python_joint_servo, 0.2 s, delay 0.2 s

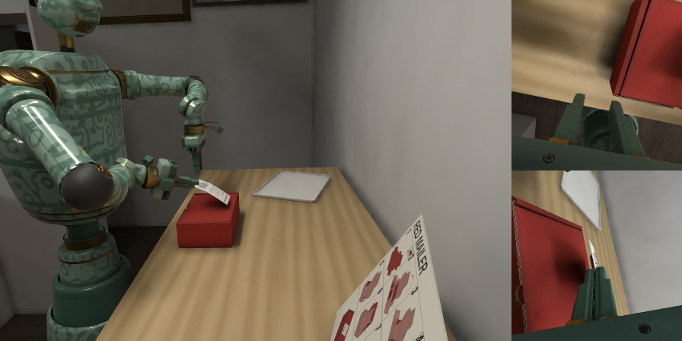R joints 59 33 -109 130 -6 -86 37, 383 -6 156, 80 50 -32, 37 1 93, 0. L joints 91 41 -101 125 108 -97 115, 363 149 161, 1 1 -100, 1 -100 -1, 30. Torso joints 371. Base. Camera 633 -997 490, -6 96 -29, 100 5 -3
right.servo_j([1.036, 0.577, -1.905, 2.262, -0.108, -1.493, 0.650])
right.gripper.move(0.000)
left.servo_j([1.582, 0.717, -1.767, 2.173, 1.877, -1.689, 2.002])
left.gripper.move(0.030)
torso.move(0.371)
base.move(0.000, 0.000, 0.000)

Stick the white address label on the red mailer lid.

right.servo_j([0.994, 0.573, -1.931, 2.201, -0.198, -1.461, 0.681])
left.servo_j([1.556, 0.416, -1.739, 1.851, 1.868, -1.669, 1.969])
